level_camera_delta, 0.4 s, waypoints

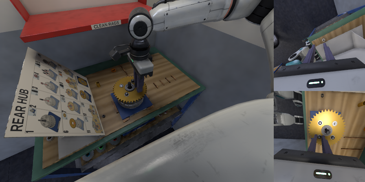R 8 357 303, 0 100 0, -38 0 92, 21. L -427 277 71, 10 99 1, -16 0 99, 36. Base. Head -24 52. Camera 501, 0 79 62, 100 0 0

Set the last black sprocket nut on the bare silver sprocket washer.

R500489500500500500507 B500500500 E500500
